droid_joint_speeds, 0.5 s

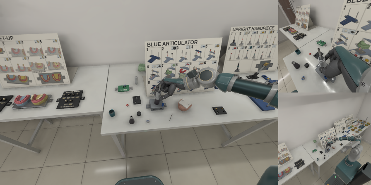R joints 100 73 -115 110 134 -33 -4, 470 -144 85, -29 61 -74, 91 42 0, 11, tips 16 29 123, 16 66 125, 7 45 62, -10 43 56, -22 41 51. Torso joints 557. Base. Head -6 49. Camera 130 -12 516, 65 -6 -75, -10 -100 0

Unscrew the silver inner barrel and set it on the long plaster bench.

[0.44, 0.12, -0.22, 0.56, -1.93, 0.03, 2.24, 0.78, 0.001, -0.027, 0.001, 0.000, 0.024, 0.001, 0.000, -0.002, 0.008, 0.001, -0.001, 0.005, -0.001, 0.001, 0.004, 0.006, 0.000, 0.000, 0.000, 0.00, 0.00]
